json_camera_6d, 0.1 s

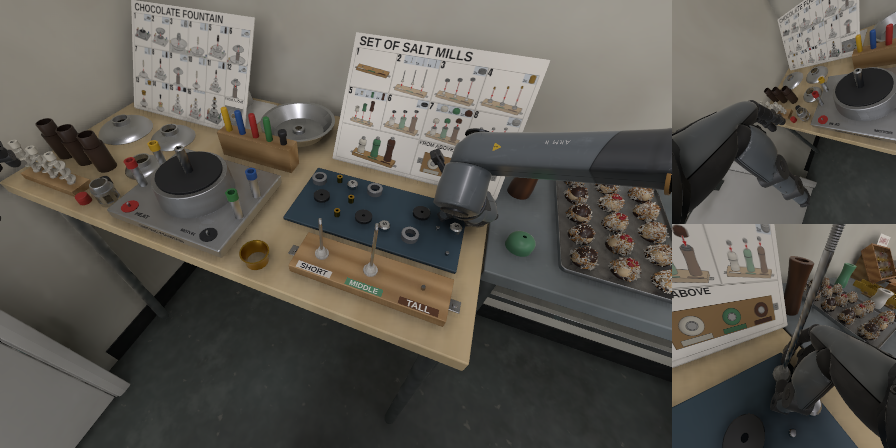R 272 -20 711, -14 31 94, 97 -13 18, 14, tips 18 25 107, 26 66 109, 6 44 75, -13 41 67. L -452 -50 420, -1 65 76, 48 67 -57, 96, tips 17 13 122, 29 -106 123, 6 -107 125, -18 -107 121. Base. Head 0 49. Camera 1391, 0 -66 -75
{"right": {"position": [0.272, -0.020, 0.711], "rotation": [-0.180, -0.940, 0.289, 0.974, -0.130, 0.184], "gripper": 0.014, "thumb": [0.018, 0.025, 0.107], "index": [0.026, 0.066, 0.109], "middle": [0.006, 0.044, 0.075], "ring": [-0.013, 0.041, 0.067]}, "left": {"position": [-0.452, -0.050, 0.420], "rotation": [0.880, -0.354, 0.317, 0.475, 0.670, -0.571], "gripper": 0.096, "thumb": [0.017, 0.013, 0.122], "index": [0.029, -0.106, 0.123], "middle": [0.006, -0.107, 0.125], "ring": [-0.018, -0.107, 0.121]}, "base": [0.000, 0.000, 0.000], "head": [0.000, 0.851]}

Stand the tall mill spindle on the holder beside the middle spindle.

{"right": {"position": [0.272, -0.020, 0.711], "rotation": [-0.180, -0.940, 0.289, 0.974, -0.130, 0.184], "gripper": 0.010, "thumb": [0.018, 0.028, 0.107], "index": [0.026, 0.061, 0.109], "middle": [0.006, 0.044, 0.075], "ring": [-0.013, 0.041, 0.066]}, "left": {"position": [-0.452, -0.050, 0.420], "rotation": [0.880, -0.354, 0.317, 0.475, 0.670, -0.571], "gripper": 0.096, "thumb": [0.017, 0.013, 0.122], "index": [0.029, -0.106, 0.123], "middle": [0.006, -0.107, 0.125], "ring": [-0.018, -0.107, 0.121]}, "base": [0.000, 0.000, 0.000], "head": [-0.001, 0.851]}
